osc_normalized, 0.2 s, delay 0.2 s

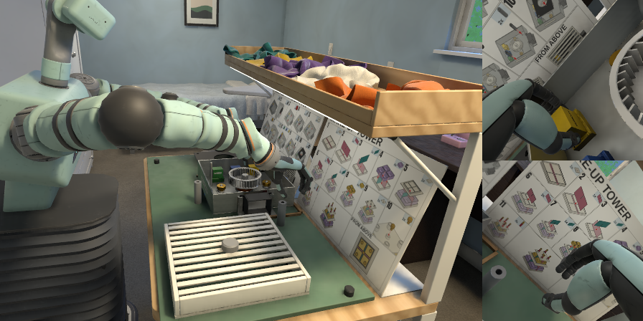R 636 -296 145, 24 0 -97, 97 0 24, 33, tips 13 17 104, 17 62 105, 4 62 105. L 656 67 49, -1 1 -100, -100 2 1, 28, tips 11 -19 104, 15 -59 105, 3 -60 105. Base. Camera 296 -978 521, 27 89 -37, 96 -27 4

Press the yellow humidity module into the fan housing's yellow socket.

[0.000, 0.000, 0.000, 0.000, 0.000, 0.000, 0.18, 0.000, 0.000, 0.000, 0.000, 0.000, 0.000, 0.000, 0.000, 0.000, 0.005, -0.002, 0.021, 0.000, 0.000, 0.000, 0.65, -0.041, 0.218, 0.094, -0.007, -0.143, 0.055, -0.004, -0.086, 0.031, 0.000, 0.000, 0.000]
